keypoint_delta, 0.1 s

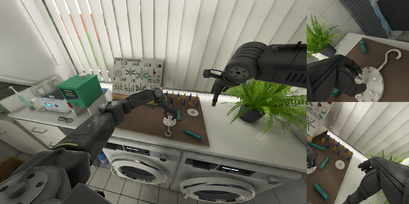R 259 257 356, 0 100 0, 41 0 91, 81, tips 13 -10 103, 18 89 104, 3 90 105, -11 90 102, -24 88 86. L 112 524 484, 9 100 -3, -94 9 34, 24, tips 13 -21 104, 20 -58 105, 5 -58 105, -8 -34 53, -18 -33 48. Base. Head 24 38. Camera 573, 0 62 78, 100 0 0

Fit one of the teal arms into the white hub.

R500500500499500500499500500 L501498500495500501503499498t500501500i500500500m500500500r500500502l500500501
